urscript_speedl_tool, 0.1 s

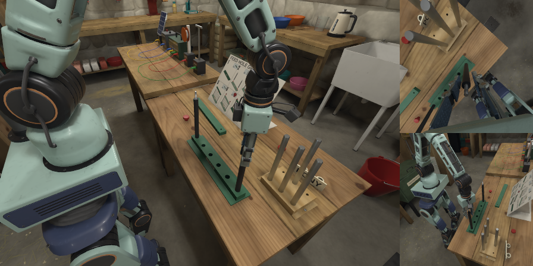R 129 402 369, 0 100 0, -17 0 -99, 34. Base. Camera 621, -1 65 76, 100 1 0

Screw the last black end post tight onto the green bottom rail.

speedl(in_tool([0.000, 0.000, 0.000, 0.00, 0.00, 0.00]), a=5)
rq_move(255)
set_base([0.000, 0.000, 0.00])
